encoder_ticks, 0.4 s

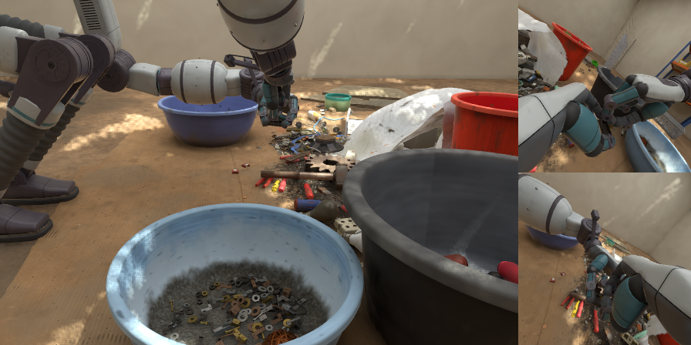R joints 121 42 -116 106 34 -11 38, 702 4 266, 6 21 -97, 41 88 22, 0, tips 24 49 133, 28 71 136, 9 56 79. L joints 49 12 -8 91 81 -62 -3, 702 13 249, -28 -88 -39, -95 30 1, 18, tips 25 -31 153, 23 -82 155, 9 -56 78. Torso joints 10. Camera 548 -975 512, 10 92 -38, 99 -10 2
3428,2521,725,3257,2436,1918,2476,0,24,49,133,28,71,136,9,56,79,2605,2186,1952,3083,2966,1347,2013,18,25,-31,153,23,-82,155,9,-56,78,10

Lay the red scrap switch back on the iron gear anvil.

3448,2528,716,3272,2449,1915,2475,0,28,69,120,31,50,123,9,55,79,2605,2186,1952,3083,2966,1347,2014,3,27,-67,140,29,-48,141,9,-56,78,10
